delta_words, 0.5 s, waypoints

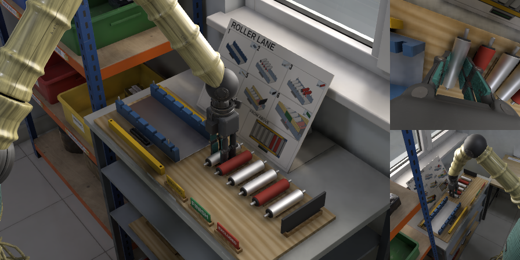R 27 1091 1245, 0 100 0, 61 0 -80, 29. Camera 1128, -3 63 78, 100 5 0

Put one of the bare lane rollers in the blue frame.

R left 5 up 34 away 6 close 8
